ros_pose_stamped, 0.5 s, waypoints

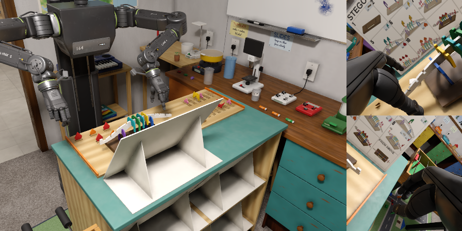R 519 -312 177, 0 0 -100, 100 1 0, 19, tips 13 24 105, 20 55 105, 5 55 105, -9 34 55, -19 34 49. L 549 84 135, 1 -1 -100, -100 0 -1, 51, tips 13 4 105, 13 -83 106, 5 -36 62, -8 -33 54, -18 -34 48. Base. Camera 1406 -574 721, -65 57 -51, 64 77 4
right_pose: {position: {x: 0.5186, y: -0.3120, z: 0.1774}, orientation: {x: -0.705, y: -0.709, z: 0.001, w: 0.001}}
right_gripper: {position: 0.0189}
right_thumb: {thumb_x: 0.0128, thumb_y: 0.0238, thumb_z: 0.1049}
right_index: {index_x: 0.0198, index_y: 0.0551, index_z: 0.1052}
right_middle: {middle_x: 0.0048, middle_y: 0.0554, middle_z: 0.1052}
right_ring: {ring_x: -0.0086, ring_y: 0.0336, ring_z: 0.0553}
right_little: {little_x: -0.0185, little_y: 0.0336, little_z: 0.0493}
left_pose: {position: {x: 0.5494, y: 0.0842, z: 0.1347}, orientation: {x: -0.706, y: 0.708, z: -0.009, w: 0.001}}
left_gripper: {position: 0.0513}
left_thumb: {thumb_x: 0.0126, thumb_y: 0.0044, thumb_z: 0.1049}
left_index: {index_x: 0.0126, index_y: -0.0828, index_z: 0.1056}
left_middle: {middle_x: 0.0052, middle_y: -0.0363, middle_z: 0.0619}
left_ring: {ring_x: -0.0083, ring_y: -0.0334, ring_z: 0.0541}
left_little: {little_x: -0.0184, little_y: -0.0338, little_z: 0.0480}
base: {forward: 0.0000, left: 0.0000, turn_left: 0.000}

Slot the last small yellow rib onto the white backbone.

right_pose: {position: {x: 0.5185, y: -0.3124, z: 0.1774}, orientation: {x: -0.705, y: -0.709, z: 0.002, w: 0.000}}
right_gripper: {position: 0.0192}
right_index: {index_x: 0.0198, index_y: 0.0551, index_z: 0.1054}
right_ring: {ring_x: -0.0087, ring_y: 0.0340, ring_z: 0.0551}
right_little: {little_x: -0.0182, little_y: 0.0336, little_z: 0.0491}
left_pose: {position: {x: 0.4882, y: 0.2900, z: 0.1066}, orientation: {x: -0.707, y: 0.708, z: -0.003, w: -0.002}}
left_gripper: {position: 0.0518}
left_thumb: {thumb_x: 0.0126, thumb_y: 0.0045, thumb_z: 0.1049}
left_index: {index_x: 0.0126, index_y: -0.0827, index_z: 0.1056}
left_middle: {middle_x: 0.0052, middle_y: -0.0365, middle_z: 0.0613}
left_ring: {ring_x: -0.0083, ring_y: -0.0339, ring_z: 0.0552}
left_little: {little_x: -0.0176, little_y: -0.0331, little_z: 0.0499}
base: {forward: 0.0001, left: -0.0002, turn_left: 0.000}
